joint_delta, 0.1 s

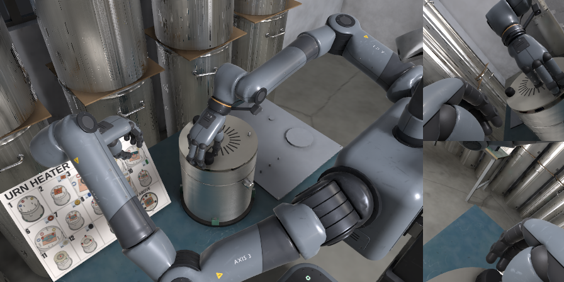R joints 98 32 -79 105 102 -47 -3, 430 200 290, 1 0 -100, -7 100 0, 37, tips 17 19 124, 26 73 125, 6 73 124, -13 40 66. L joints 26 63 17 92 115 -99 -47, 522 367 373, 10 -33 -94, -26 90 -35, 20, tips 17 -29 123, 25 -65 125, 6 -65 124, -14 -66 121. Torso joints 623. Base. Camera -51 625 991, 52 -48 -70, -67 -74 0

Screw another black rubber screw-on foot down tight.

R421417615369606318176497t500502500i500498500m500498500r500500501 L500501502499501498500501t500501500i500500500m500500500r500500500 B500500500
